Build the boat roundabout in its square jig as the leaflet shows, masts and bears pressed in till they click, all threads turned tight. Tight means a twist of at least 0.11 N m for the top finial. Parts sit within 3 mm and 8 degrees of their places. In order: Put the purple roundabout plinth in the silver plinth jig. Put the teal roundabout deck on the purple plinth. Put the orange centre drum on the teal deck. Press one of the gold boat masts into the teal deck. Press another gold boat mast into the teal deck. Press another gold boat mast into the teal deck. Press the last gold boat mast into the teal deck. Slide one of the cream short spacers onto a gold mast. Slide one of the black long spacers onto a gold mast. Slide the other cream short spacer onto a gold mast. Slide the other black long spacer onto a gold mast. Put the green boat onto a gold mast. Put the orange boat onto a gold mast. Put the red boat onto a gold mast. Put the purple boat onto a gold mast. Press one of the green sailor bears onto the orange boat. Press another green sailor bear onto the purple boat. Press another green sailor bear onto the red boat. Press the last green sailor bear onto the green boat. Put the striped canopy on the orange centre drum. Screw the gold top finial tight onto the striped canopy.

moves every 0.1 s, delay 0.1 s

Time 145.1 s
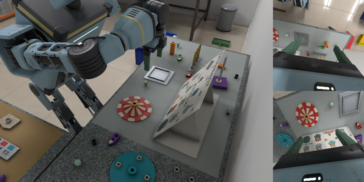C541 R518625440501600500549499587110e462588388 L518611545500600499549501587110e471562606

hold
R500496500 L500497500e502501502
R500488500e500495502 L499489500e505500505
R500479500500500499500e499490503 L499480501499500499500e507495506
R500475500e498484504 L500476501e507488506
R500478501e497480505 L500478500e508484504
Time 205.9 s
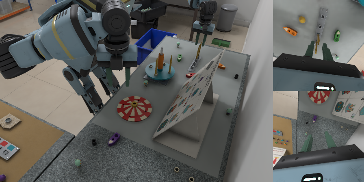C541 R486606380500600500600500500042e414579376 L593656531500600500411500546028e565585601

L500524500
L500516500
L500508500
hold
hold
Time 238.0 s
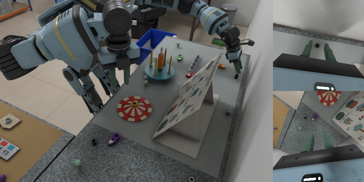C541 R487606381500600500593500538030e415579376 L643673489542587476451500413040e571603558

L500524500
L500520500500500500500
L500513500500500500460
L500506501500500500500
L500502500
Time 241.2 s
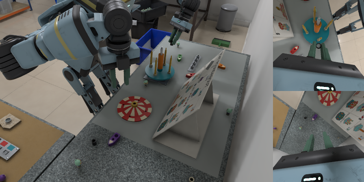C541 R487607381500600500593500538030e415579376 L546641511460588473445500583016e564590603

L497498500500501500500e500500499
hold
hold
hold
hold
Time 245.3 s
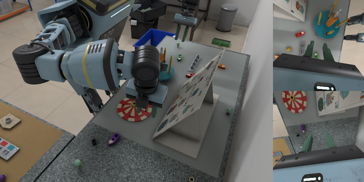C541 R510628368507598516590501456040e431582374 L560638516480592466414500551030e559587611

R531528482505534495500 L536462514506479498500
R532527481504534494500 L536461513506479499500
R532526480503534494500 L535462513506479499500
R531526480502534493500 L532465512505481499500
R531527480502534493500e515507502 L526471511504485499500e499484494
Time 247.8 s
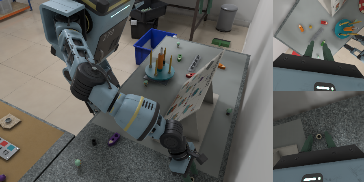C541 R551682340543587476451500413040e462604381 L588606527500597474400500498030e558574609

R500502500
hold
R500500500499500500460
hold
R500500500500500500500
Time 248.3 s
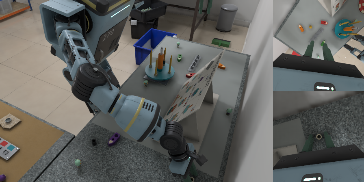C541 R551683340543587476451500413029e462605381 L588606527500597474400500498030e558574609

hold
hold
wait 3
R500492500
R500483500
R500471500e495481495
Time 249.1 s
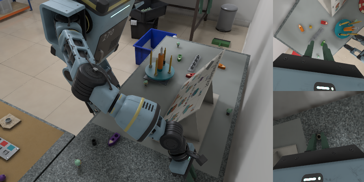C541 R551682340542587477451500413016e462605381 L588606527500597474400500498030e558574609

R500462500e493476495
R500452499500499500500
R500448500500498501500
R500446500500494501500
R501446501501489500500
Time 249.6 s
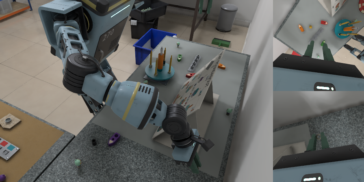C541 R551660340543587477452500412016e458593378 L588606527500597474400500498030e558574609

R501446502501485500500
R501445502500483500500
R502445503500482500500
R501446504500482500500
R501448511500481500500
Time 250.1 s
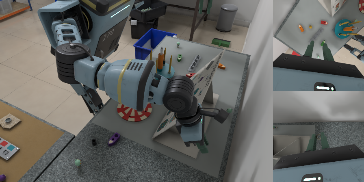C541 R551631341547588489478500403016e455584378 L588606527500597474400500498030e558574609

R501450519500481500500e503479506
R500460532501482500500
R500472544501482500500
R499489551500482500500
R499501554500482500500
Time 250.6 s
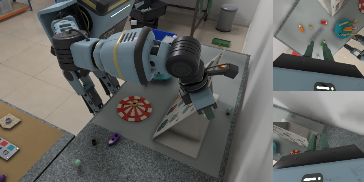C541 R551608354548588506512500401016e455575380 L588606527500597474400500498030e558574609

R499510555501482500500
R499514556501482500500
R499515555501482500500e497504498
R498515555501481500500e501502500
R498515554500481500500
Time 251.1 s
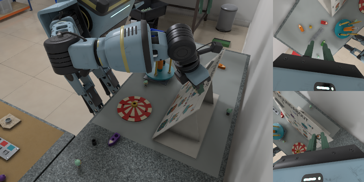C541 R551612384543588521544500410016e451577378 L588606527500597474400500498030e558574609

R498515554500482500500
R499515554501482500500
R498515554501482500500
R498514554501482500500
R498514554500482500500e520502507
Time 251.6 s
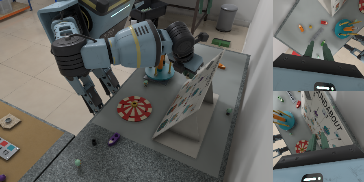C541 R550620413534587535572500430016e456579379 L588606527500597475400500498030e558574609

R498514554500482500500e523502509
R497515554500482500500e524504510
R497515553501482500500e526504512
R497515553501482500500
R498514553500482500500
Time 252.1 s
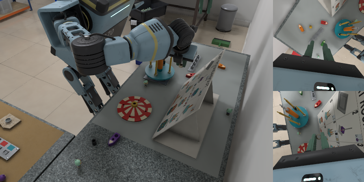C541 R548628442520588544591500458016e468581384 L588606527500597475400500498030e558574609

R498514553500481500500
R497514553500481500500
R497514552501483500500
R498514549501486499500
R499512544500488499500e525503525
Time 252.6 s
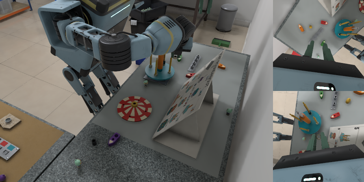C541 R547636471504587548600500491016e485586395 L588606527500597475400500498030e558574609

R499509533500492500500
R499505522
R499504510500499500500
hold
hold
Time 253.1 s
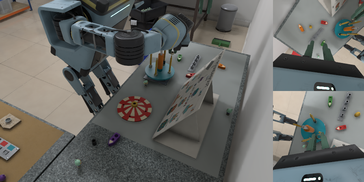C541 R546640487498587548600500504016e494587404 L588607527500597475400500498030e558574609

hold
hold
R501502505
R501506509
R501510510501500499500
R501512508
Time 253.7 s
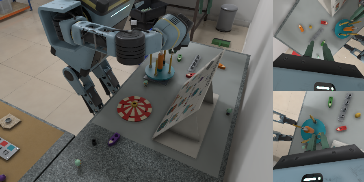C541 R546641489498588548600500504016e495588406 L588606527500597474400500498030e558574609

R500513505
R500512502
R501512500
R500513500
R500517500
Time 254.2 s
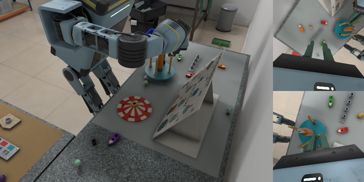C541 R547648491499587549600499504016e496592407 L588606527500597474400500498030e558574609

R500522500
R500528500
R500532500500501500500
R500533499
R500529500e501512503
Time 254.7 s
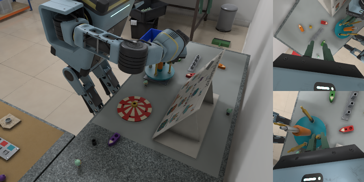C541 R547661491499587549600499504016e496599408 L588606527500597474400500498030e558574609

R500522500
R500514500
R500507500
hold
hold
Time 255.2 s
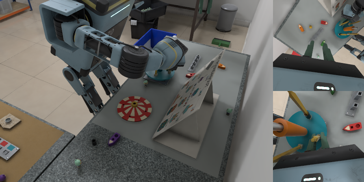C541 R547671491499587549600499503016e497604409 L588606527500597474400500498030e558574609

R500500500500500500514
hold
hold
hold
R500496500
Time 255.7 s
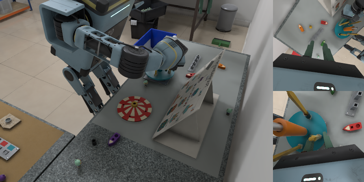C541 R547671491499587549600499503030e497604409 L588606527500597474400500498030e558574609

R500489500
R499478496499501500500
R497469491499503500500
R493464481498506500500
R489466468497509500500
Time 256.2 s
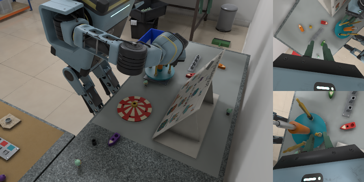C541 R546661488501588548600499500030e495599406 L588606527500597474400500498030e558574609

R485471459497511501500
R483478454497512501500e465477468
R482483452497512501500
R481486450496512501500
R481488450496512502500
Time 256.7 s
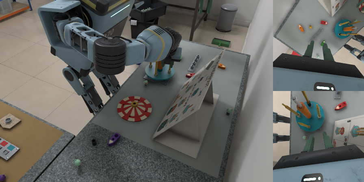C541 R537648465510590542598499479030e479586390 L588606527500597474400500498030e558574609

R481489450497512502500
R481490450497512502500e456492480
R480489450496512502500e457491484
R480489450496512502500e458495487
R481489450497512502500e457497489
